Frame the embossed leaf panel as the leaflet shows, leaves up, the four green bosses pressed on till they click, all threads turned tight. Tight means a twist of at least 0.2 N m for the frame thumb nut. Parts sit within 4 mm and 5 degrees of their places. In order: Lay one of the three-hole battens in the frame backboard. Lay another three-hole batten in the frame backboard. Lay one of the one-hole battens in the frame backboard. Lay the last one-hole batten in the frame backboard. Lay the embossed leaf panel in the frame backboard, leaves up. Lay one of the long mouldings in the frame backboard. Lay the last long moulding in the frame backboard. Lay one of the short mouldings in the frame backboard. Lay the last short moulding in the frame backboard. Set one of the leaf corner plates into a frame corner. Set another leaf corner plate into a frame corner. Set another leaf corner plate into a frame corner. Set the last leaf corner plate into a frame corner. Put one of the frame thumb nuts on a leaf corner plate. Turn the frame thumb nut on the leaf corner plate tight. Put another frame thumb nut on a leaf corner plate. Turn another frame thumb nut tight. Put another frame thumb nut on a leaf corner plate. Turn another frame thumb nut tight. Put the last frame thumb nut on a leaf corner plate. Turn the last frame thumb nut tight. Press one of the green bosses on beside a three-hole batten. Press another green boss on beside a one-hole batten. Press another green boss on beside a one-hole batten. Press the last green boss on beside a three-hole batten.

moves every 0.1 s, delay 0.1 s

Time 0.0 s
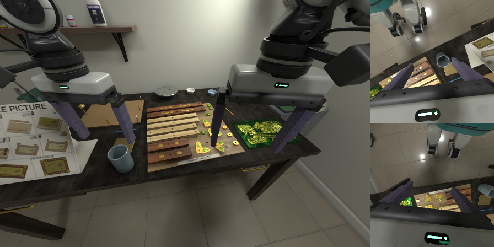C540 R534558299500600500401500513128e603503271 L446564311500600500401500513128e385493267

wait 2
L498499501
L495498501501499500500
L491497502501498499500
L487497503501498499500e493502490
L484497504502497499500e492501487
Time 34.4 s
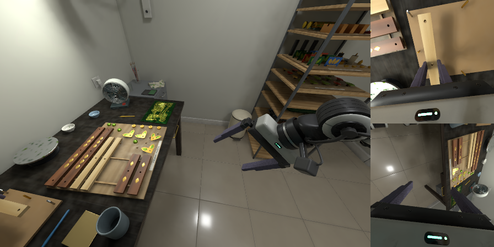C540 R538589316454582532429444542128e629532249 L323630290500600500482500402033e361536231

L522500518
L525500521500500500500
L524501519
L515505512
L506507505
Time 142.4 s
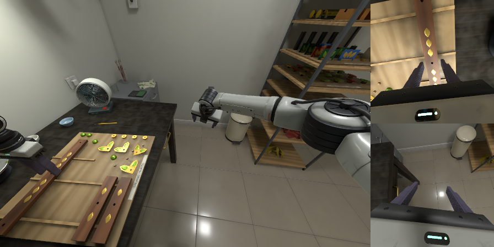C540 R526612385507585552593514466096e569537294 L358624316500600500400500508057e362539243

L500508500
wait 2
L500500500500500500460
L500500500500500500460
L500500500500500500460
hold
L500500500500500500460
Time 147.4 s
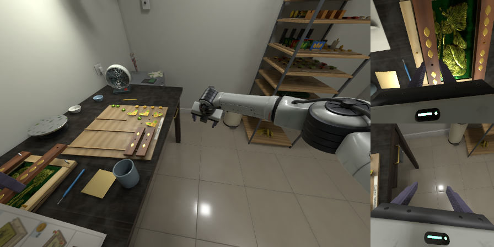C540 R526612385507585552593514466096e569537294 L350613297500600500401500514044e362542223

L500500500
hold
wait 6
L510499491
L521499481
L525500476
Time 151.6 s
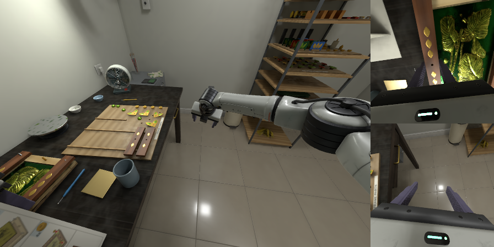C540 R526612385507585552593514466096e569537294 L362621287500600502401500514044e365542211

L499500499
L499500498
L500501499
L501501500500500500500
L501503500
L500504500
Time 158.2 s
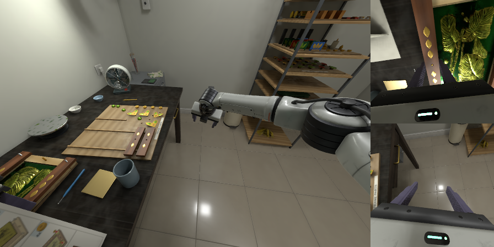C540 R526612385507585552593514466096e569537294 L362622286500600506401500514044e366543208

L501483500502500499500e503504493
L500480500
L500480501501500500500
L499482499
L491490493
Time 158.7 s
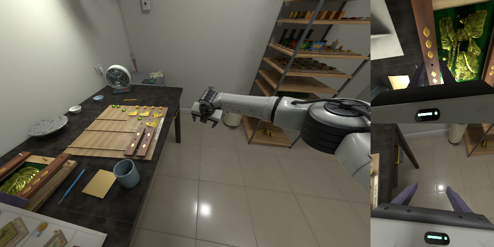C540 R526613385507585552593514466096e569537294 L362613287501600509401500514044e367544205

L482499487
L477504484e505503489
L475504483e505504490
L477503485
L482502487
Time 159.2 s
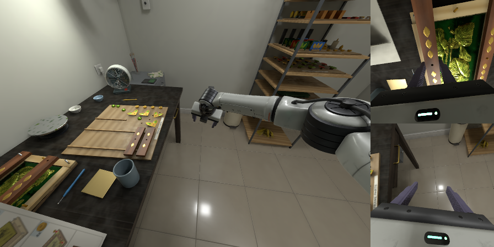C540 R526612385507585552593514466096e569537294 L351612279502600509401500514044e370544200

L490502492
hold
hold
L500499500
hold
hold
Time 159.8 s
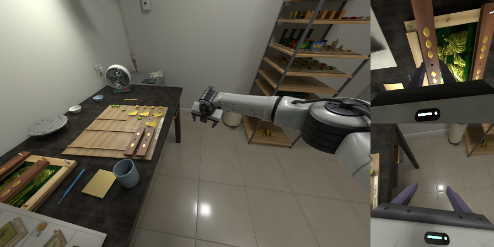C540 R526612385507585552593514466096e569537294 L347613276501600509401500514044e370544199

L509500506
L519500513
L525499518
L527500520e494502513
L523502516
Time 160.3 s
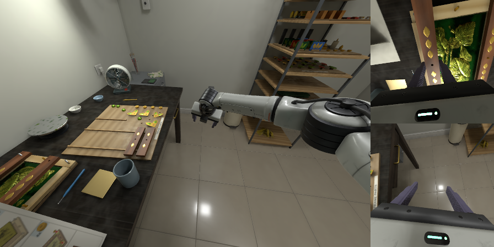C540 R526612385507585552593514466096e569537294 L356613282501600509401499514044e369544201

L516503511
L509504506
L504505502
L501506500
L500506500
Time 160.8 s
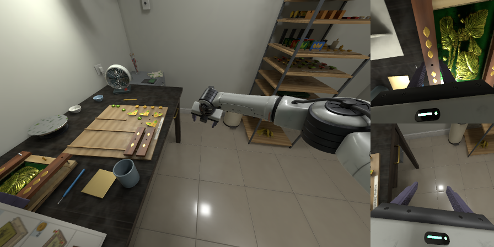C540 R526612385507585552593514466096e569537294 L362616286501600509401500514044e367544205

L499508500
L499511500
L500511500
L500510500
L500506500
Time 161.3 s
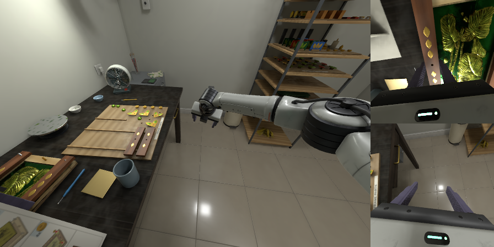C540 R526612385507585552593514466096e569537294 L362621286501600509401500514044e367544206

hold
hold
hold
L500498500502500500500
L500496500
L500494500502500499500
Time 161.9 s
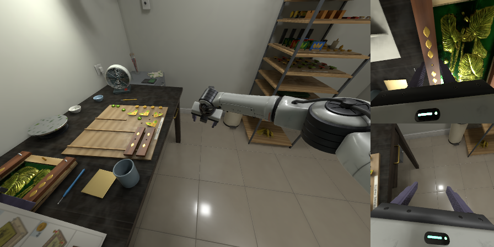C540 R526612385507585552593514466096e569537294 L362621286501600510401499514044e367544206

L500494500
L499497500501500500500
L499500501e501505499
L499501500e501504499
L500500499
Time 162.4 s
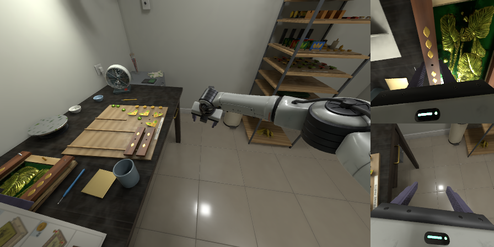C540 R526612385507585552593514466096e569537294 L362620287502599511401500514044e368545204

hold
L501500499
hold
L501500500
hold
L501500501
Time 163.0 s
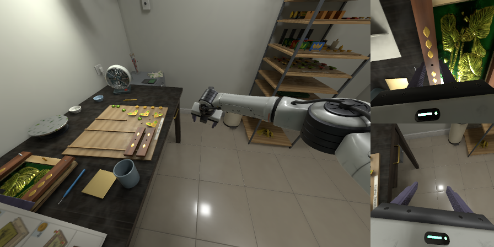C540 R526613385507585552593514466096e569537294 L362621286501599511401500514044e368545204

L500500501
L499500501
L499500501
L499500500
L499500499
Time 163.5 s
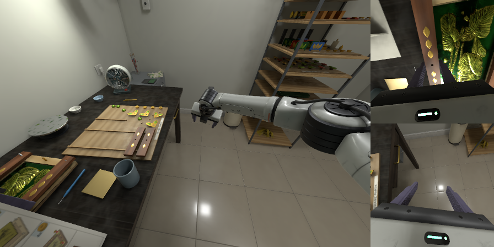C540 R526613385507585552593514466096e569537294 L362621287502599511401500514044e368545205

L499500498
L500501499
hold
L501503500
L501504500
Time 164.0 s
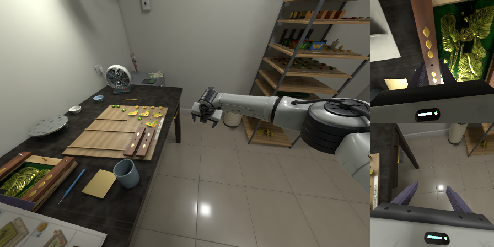C540 R526613385507585552593514466096e569537294 L362622286501599511401500514044e367545205

L500503500
hold
hold
L500498500
L500496500502500500500
L500494500
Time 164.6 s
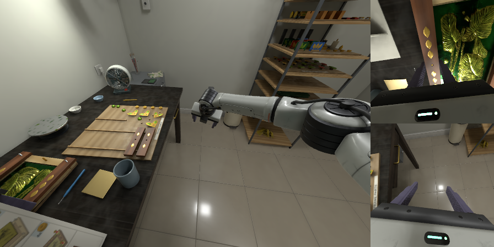C540 R526613385507585552593514466096e569537294 L362622286501599512401500514044e368545204

L500494500501500500500
L499497501
hold
L500500501
hold
L501500501
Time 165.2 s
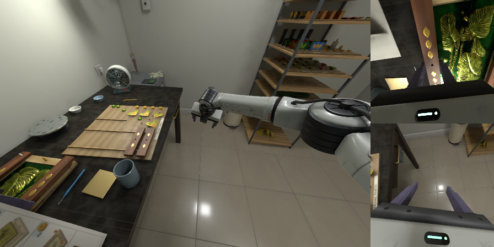C540 R526613385507585552593514466096e569537294 L362621287502599513401500514044e368545204

L502501500
L502501499
L500500498
hold
L499500499
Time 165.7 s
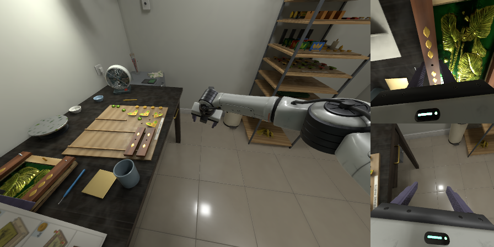C540 R526613385507585552593514466096e569537294 L362621286502599513401500514044e368545203

L498500499
L498500500
hold
L499500501
L500500502
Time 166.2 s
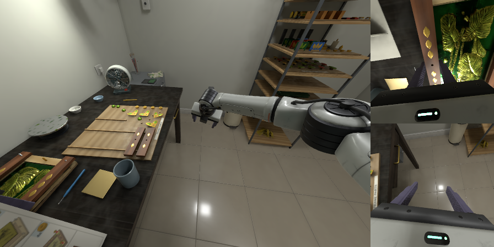C540 R526613385507585552593514466096e569537294 L362621286502599513401500514044e368545204

hold
L500500500
L500501499
L500503499
L501504500
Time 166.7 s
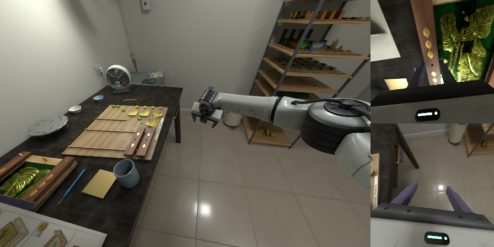C540 R526613385507585552593514466096e569537294 L362622286501599512401500514044e368545204

hold
L500501500
hold
hold
L500498500502500499500
L500495500
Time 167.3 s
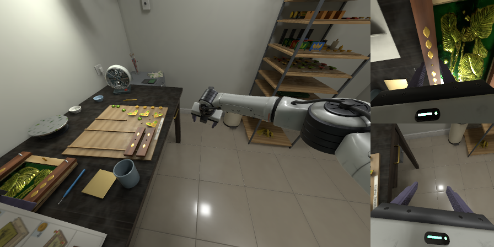C540 R526613385507585552593514466096e569537294 L362622286502599513401500514044e368545203

L500494500502500500500e503506494
L500494500502500500500e503505494
L500497501
L499500501
L499501500
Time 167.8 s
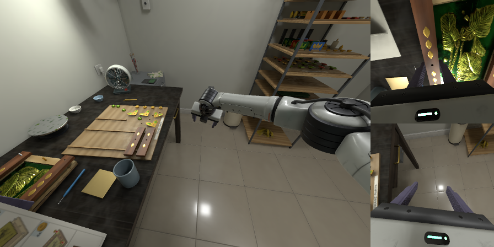C540 R526612385507585552593514466096e569537294 L362620287502599515401500514044e369546202

L500500499
hold
L501500499
hold
L501501500
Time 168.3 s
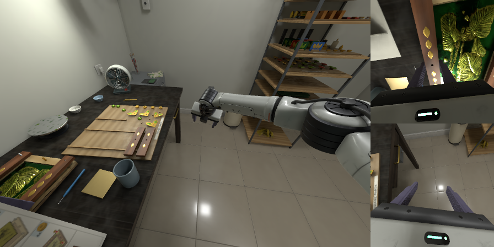C540 R526612385507585552593514466096e569537294 L362620286502599516401500514044e369546201

hold
L500500501
hold
L499500501
hold
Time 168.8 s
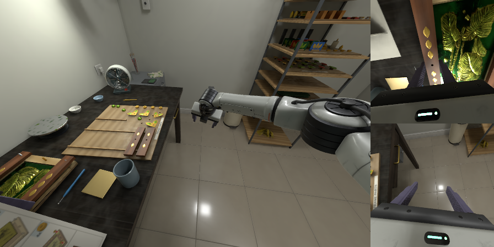C540 R526612385507585552593514466096e569537294 L362621287502599516401500514044e369546202

L499500500
L500500499
hold
L500501499
L500501500
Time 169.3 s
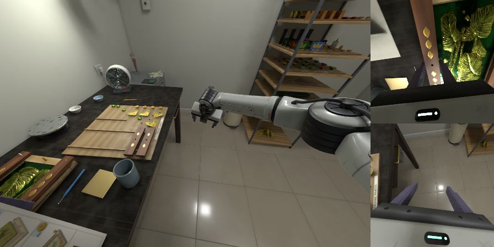C540 R526612385507585552593514466096e569537294 L362621286502599515401500514044e369546202

L500503500
L500504500
hold
hold
hold
L500495500
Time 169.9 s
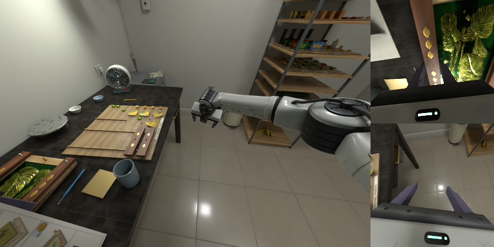C540 R526612385507585552593514466096e569537294 L362622286502599515401500514044e369546202

L500489500
L501483500501500500500
L501481500501500500500
L500480500501500500500e502503496
L498482500
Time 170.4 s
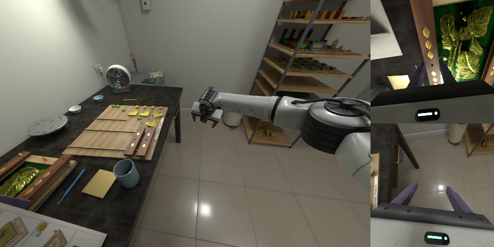C540 R526612385507585552593514466096e569537294 L362615286502599516401500514044e369546201

L490490494501500500500
L482499488
L477503484
L476504483
L478503484
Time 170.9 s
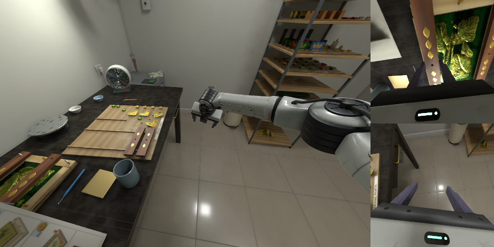C540 R526612385507585552593514466096e569537294 L354612281503598518401500514044e372546196

L481502487
L489501492
hold
L500500500
hold
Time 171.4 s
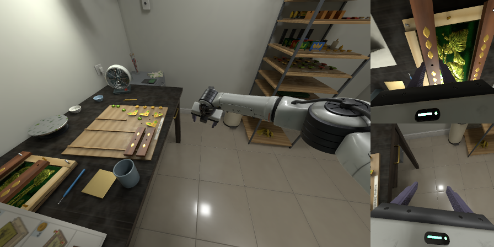C540 R526612385507585552593514466096e569537294 L347613276502598518401500514044e373545194

hold
hold
L509499506e499503502
L519499513e497503506
L526500518e495501509
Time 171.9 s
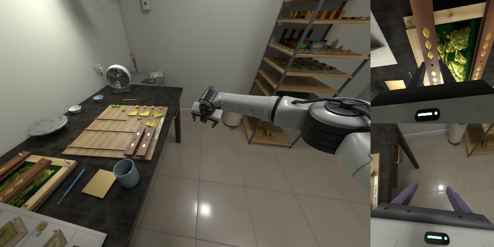C540 R526612385507585552593514466096e569537294 L351613279502598517401499514044e372546195

L528500519
L523502516
L516504511
L508505505
L503505502
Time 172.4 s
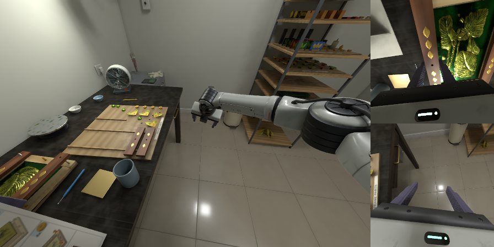C540 R526612385507585552593514466096e569537294 L362615286502598517401499514044e370545200

L501506500500500499500
L500507500
L500508500
L500510500
L500511500e500503501
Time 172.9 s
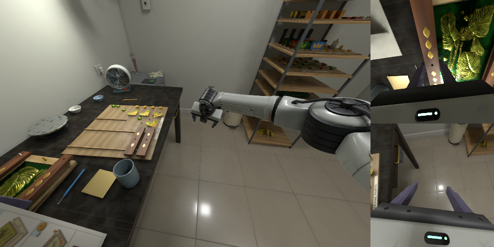C540 R526612385507585552593514466096e569537294 L362618286503598517401500514044e369545200

L499510499e501504499
L500506499
hold
hold
hold
L500499500501500500500
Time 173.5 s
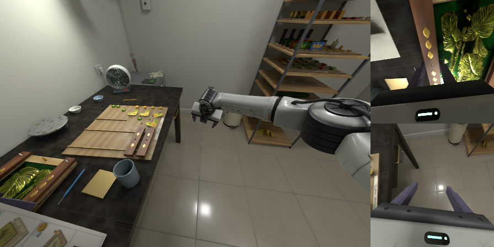C540 R526612385507585552593514466096e569537294 L362622286502599517401500514044e369547201

L500496500
L500494500502500500500
L500494501
L499497501
hold
hold
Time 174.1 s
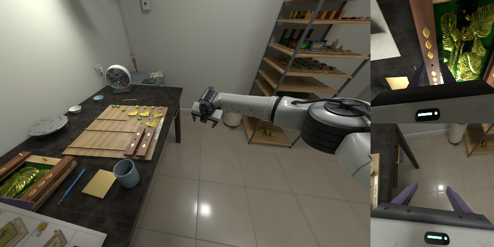C540 R526612385507585552593514466096e569537294 L362620287502598518401500514044e370547200

L500500499
hold
L501500499
L502500500
hold
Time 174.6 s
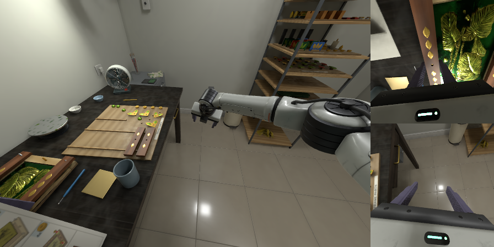C540 R526612385507585552593514466096e569537294 L362621286502598519401500514044e370547200

L501500501
hold
L500500502
L499500501
hold
L498500500
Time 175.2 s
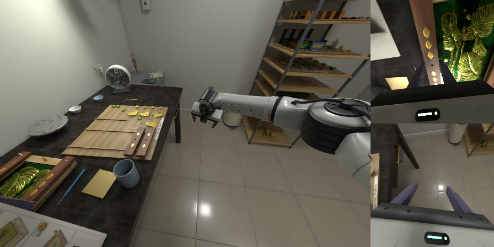C540 R526612385507585552593514466096e569537294 L362621287502598518401500514044e370546200

L499500499
hold
L500501499
L501501500
L501502500
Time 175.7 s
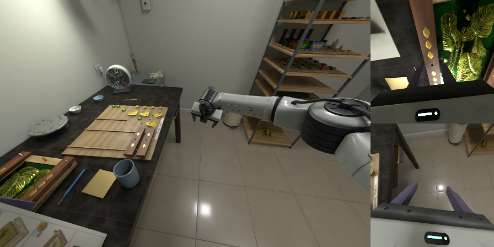C540 R526612385507585552593514466096e569537294 L362621287502598519401500514044e370546200

L500503500
L500503500
hold
hold
hold
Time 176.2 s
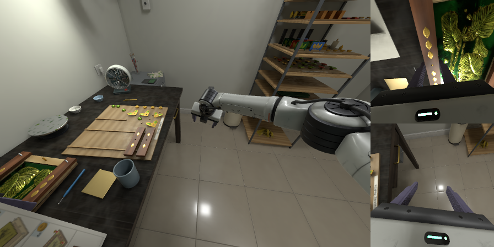C540 R526612385507585552593514466096e569537294 L362622287502598518401500514044e369546201

L500497500
L500495500502500499500
L500494500502500499500
L500495501502500500500
L499497501
L499499501
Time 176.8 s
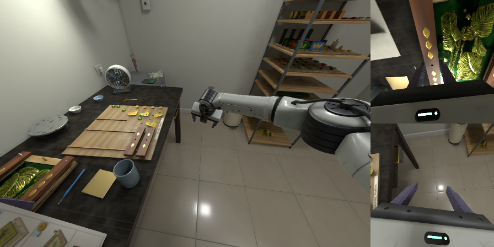C540 R526612385507585552593514466096e569537294 L362621287503598520401500514044e370547199

L500500501
L501501501
hold
L502500500
hold
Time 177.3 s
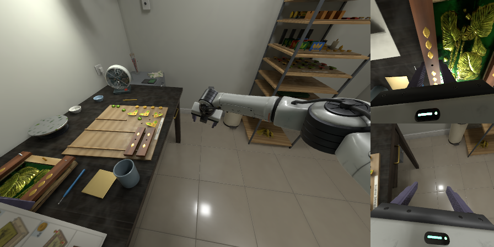C540 R526612385507585552593514466096e569537294 L362621287503598520401500514044e370546199

L501500499
L500500498e501504500
L499500498
L499500499
L498500500
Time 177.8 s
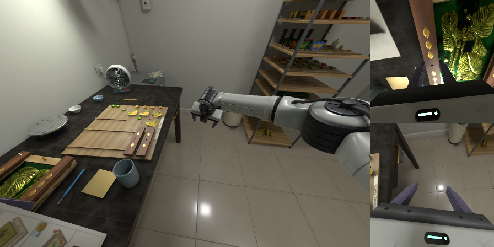C540 R526612385507585552593514466096e569537294 L362620286503598521401500514044e371547198

L499500501
L499500502
L500500502
L501500501
L501501500
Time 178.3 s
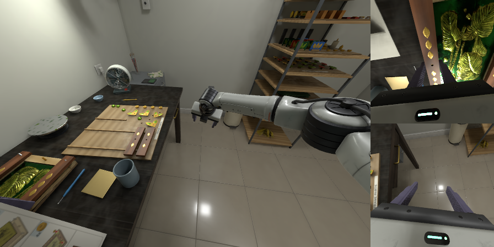C540 R526612385507585552593514466096e569537294 L362621287503598520401500514044e370547199

hold
L500502499
L500503499
L500503500
hold
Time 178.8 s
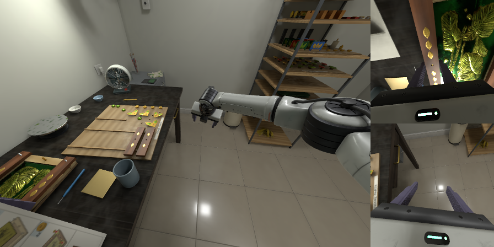C540 R526612385507585552593514466096e569537294 L362622287503598520401500514044e370547199

hold
hold
L500498500
L500495500502500500500
L500494500502500500500
L500494501502500500500
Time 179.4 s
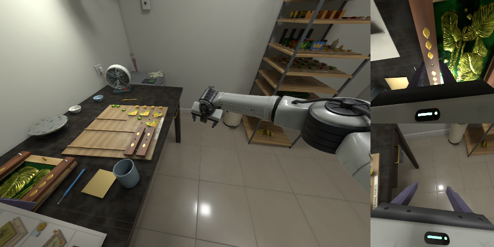C540 R526612385507585552593514466096e569537294 L362621287503598522401500514044e371547198

L500497501
hold
L500501500
L500501499
hold
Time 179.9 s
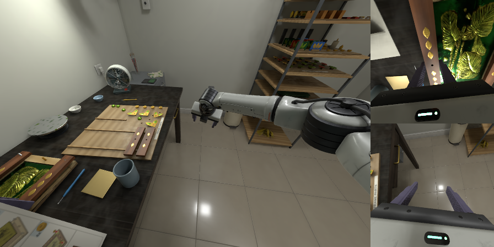C540 R526612385507585552593514466096e569537294 L362620287503597523401500514044e371547197

hold
L501500500
hold
L501500501
L500500501
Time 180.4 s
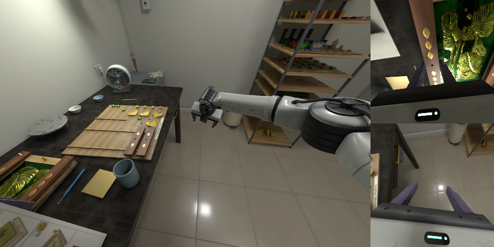C540 R526612385507585552593514466096e569537294 L362620287503597523401499514044e371547197

hold
L499500501
L499500500
hold
hold
